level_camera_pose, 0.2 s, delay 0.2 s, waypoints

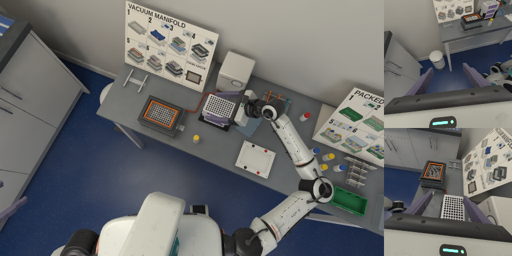R 92 958 364, -69 66 29, 39 1 92, 99. L -617 892 22, 35 70 62, 87 0 -49, 95. Base. Camera 1136, 0 96 27, 100 0 0
R523740341431566529539501592099 L346723255535570562587500451095 B500500500

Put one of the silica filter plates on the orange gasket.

R539740341433568528539501592099 L346723255534570563588500452095 B499500500
